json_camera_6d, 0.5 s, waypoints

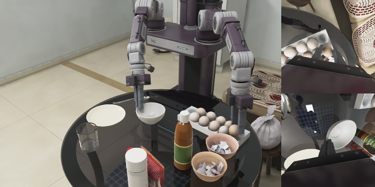R -5 59 1238, 5 100 -1, 75 -5 -66, 5. L 370 130 1042, 7 94 34, 14 33 -93, 41. Camera 1239, -5 -87 -49
{"right": {"position": [-0.005, 0.059, 1.238], "rotation": [0.656, -0.028, 0.754, 0.753, -0.047, -0.656], "gripper": 0.005}, "left": {"position": [0.370, 0.130, 1.042], "rotation": [0.988, -0.113, 0.104, 0.136, 0.333, -0.933], "gripper": 0.041}}

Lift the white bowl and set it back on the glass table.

{"right": {"position": [-0.006, 0.049, 1.231], "rotation": [0.656, -0.028, 0.755, 0.753, -0.048, -0.656], "gripper": 0.000}, "left": {"position": [0.322, 0.042, 1.017], "rotation": [1.000, 0.000, -0.022, -0.021, 0.373, -0.927], "gripper": 0.039}}
